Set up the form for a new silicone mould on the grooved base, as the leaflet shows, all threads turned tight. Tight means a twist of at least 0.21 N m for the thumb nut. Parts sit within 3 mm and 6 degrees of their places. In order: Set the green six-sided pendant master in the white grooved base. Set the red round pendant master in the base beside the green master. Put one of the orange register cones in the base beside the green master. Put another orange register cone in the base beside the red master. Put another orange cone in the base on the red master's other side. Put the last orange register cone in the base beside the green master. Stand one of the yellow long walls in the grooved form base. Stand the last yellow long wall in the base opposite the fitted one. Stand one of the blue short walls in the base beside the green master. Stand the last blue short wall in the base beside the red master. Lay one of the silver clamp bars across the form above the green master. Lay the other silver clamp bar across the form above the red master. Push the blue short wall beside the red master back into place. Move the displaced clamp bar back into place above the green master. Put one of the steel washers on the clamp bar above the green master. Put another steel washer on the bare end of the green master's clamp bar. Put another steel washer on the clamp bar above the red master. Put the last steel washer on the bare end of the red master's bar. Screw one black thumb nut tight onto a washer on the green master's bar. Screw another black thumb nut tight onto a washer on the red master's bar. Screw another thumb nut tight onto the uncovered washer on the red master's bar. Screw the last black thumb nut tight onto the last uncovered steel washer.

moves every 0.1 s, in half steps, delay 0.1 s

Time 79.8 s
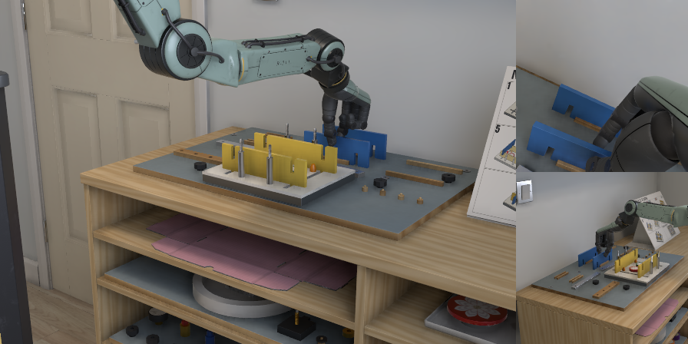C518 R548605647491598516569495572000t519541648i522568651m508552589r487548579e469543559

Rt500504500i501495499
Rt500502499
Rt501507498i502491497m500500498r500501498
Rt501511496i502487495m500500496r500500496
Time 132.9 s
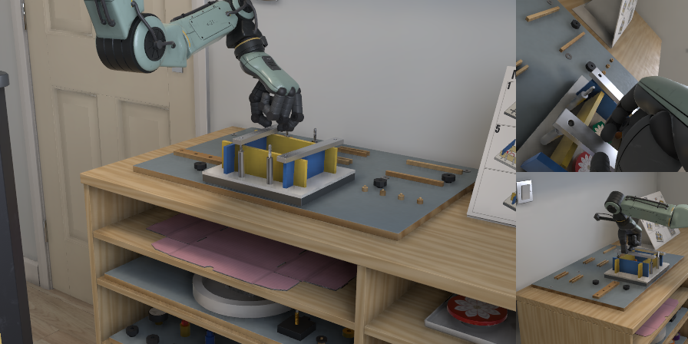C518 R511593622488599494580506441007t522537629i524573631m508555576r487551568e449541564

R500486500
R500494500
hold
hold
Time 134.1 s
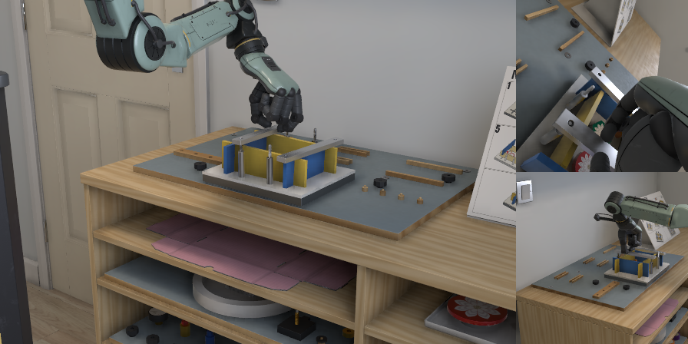C518 R511597622488599494580506440007t522537629i524573631m508555576r487551568e449541564

R500520500
R500512500
R500508500
Rt502512495i503487492
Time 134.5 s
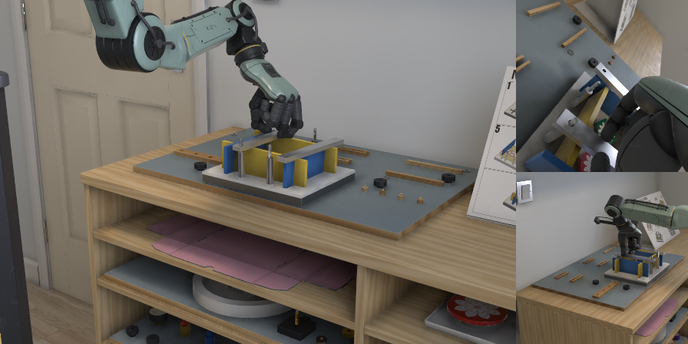C518 R511599622488599495580506440007t522537628i524573631m508555576r487551568e449540564

hold
hold
hold
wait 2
R498508499
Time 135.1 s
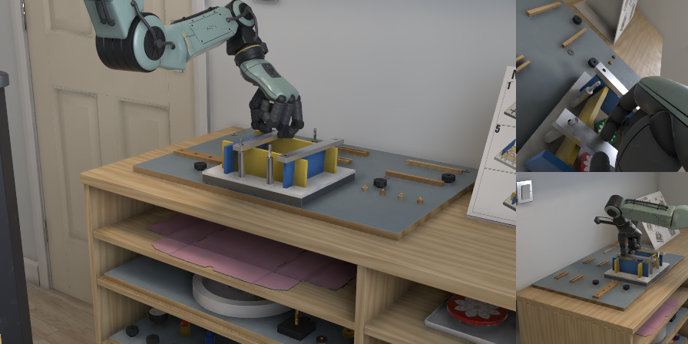C518 R511599622488599495580506440008t523537628i525573630m508555576r487551568e450541564

hold
R499506497
R501506498
hold
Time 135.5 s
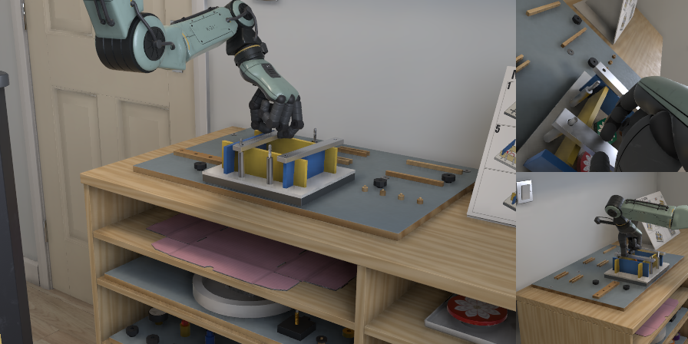C518 R511599622488599495580507440008t523537628i525573630m508555576r487551568e449541564

hold
R500506500
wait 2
R500494500
R500480500
R500468500
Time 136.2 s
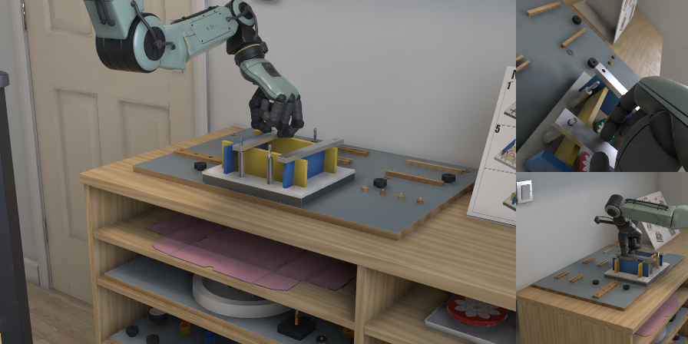C518 R511597622488599494580506440008t523537629i525573630m508555576r487551568e449541564

R500466500
R500474500
R501484503
R501492503
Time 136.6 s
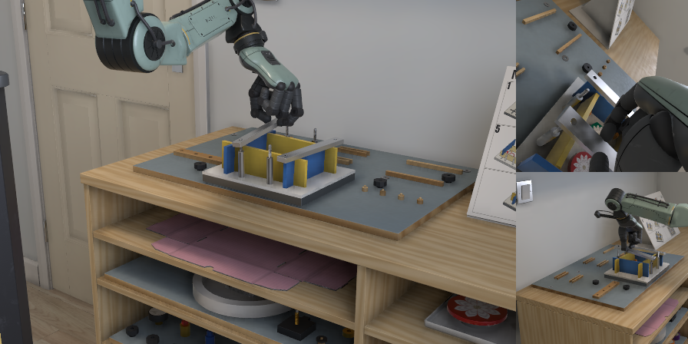C518 R511592621488599494580506440008t523537629i525573630m508555576r487551568e449541564

hold
hold
R503502503487500508500
R505506506478500516500
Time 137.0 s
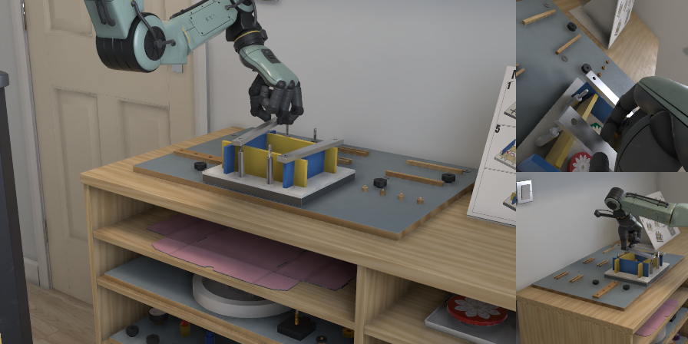C518 R511592621487599493580506440008t523537629i525573630m508555576r487551568e449541564

R505510506484500512500
R502512501494500505500
R499510497
R497518497
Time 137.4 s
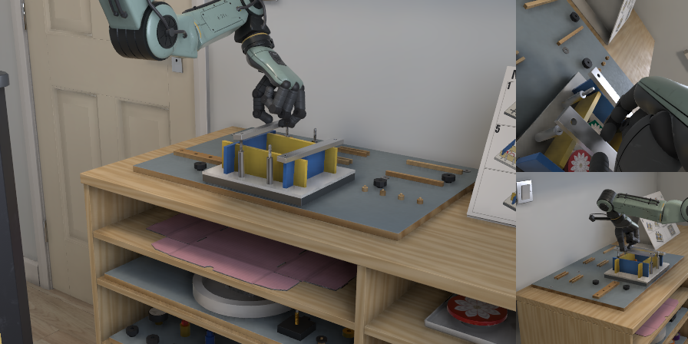C518 R511593622480597484579506440008t523537629i525572629m508555576r487551568e454536571

R497528497
R497536497
R497540497t501513495i501488496
R497540495
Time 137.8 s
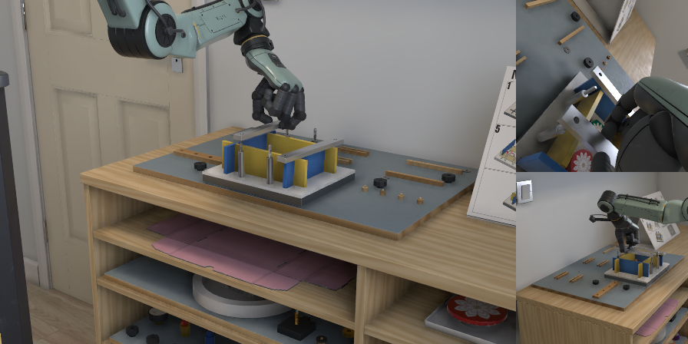C518 R511597622480597484579506439007t522538627i525572628m508555576r487551568e454536571

R499522497
Rt501509497i501493498
Rt500506499i501494499
Rt500507498i501494498
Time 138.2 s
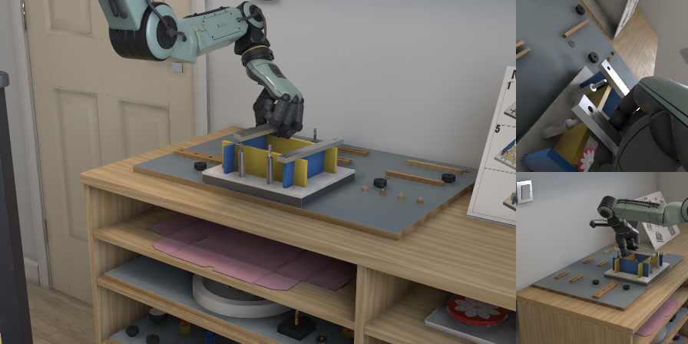C518 R511599622480597484579506440000t523547625i526563627m508555576r487551568e454537571

Rt500508497i501492497
R502498501495500494500t501509497i501492497
R502496501489500488500t501509496
R497496501490498486500t501510496i502491496
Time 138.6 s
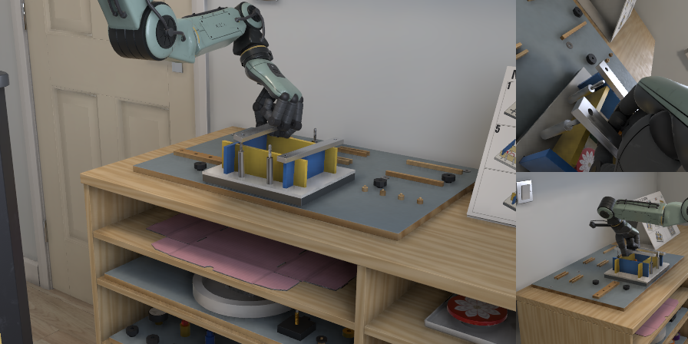C518 R511599621483597481580502439000t523548627i526562628m508555576r487551568e453537571

R496496501493498489500
R496498499495496494500t501511495i502490495
R498500499
R498500499500498500500
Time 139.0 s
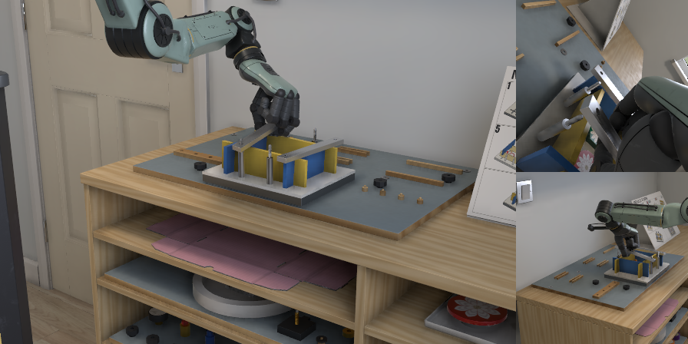C518 R511599621490596476581494442000t523548628i526561629m508555576r487551568e452536573

R498498499500498500500t501512494i502489494
hold
hold
Rt502513493
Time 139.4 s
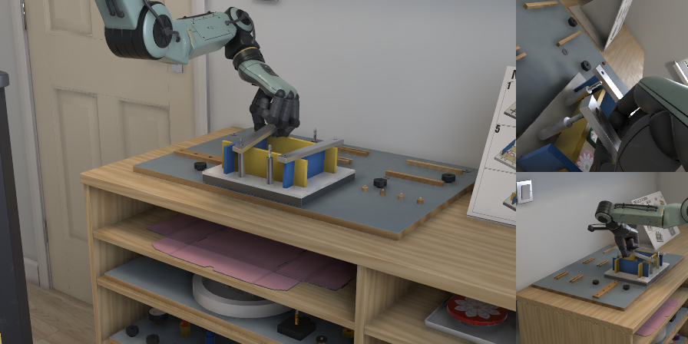C518 R510599621490596476581494442000t522548628i526561630m508555576r487551568e451536573

hold
hold
Rt501508496i500494496m500499503r500499502
R501500498t500498499i499504499m500499507r500497507
Rt500492501i498511501m500497510r500498508
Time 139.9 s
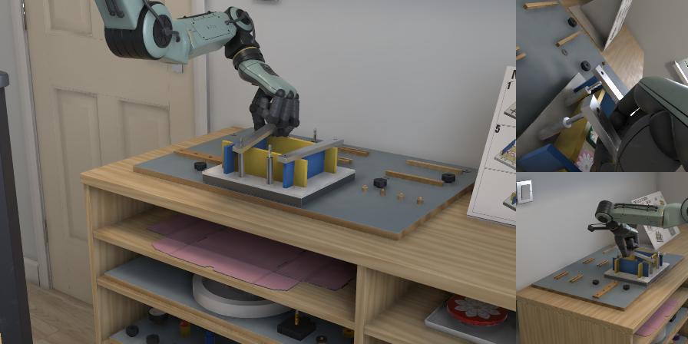C518 R511599621490596476581494442000t522548628i525562630m508554579r487550570e451536572

Rt500491501i499511501m500499506r500499507
Rt500493501i499509501r500500506
Ri499505500m500500503
Rm500499504
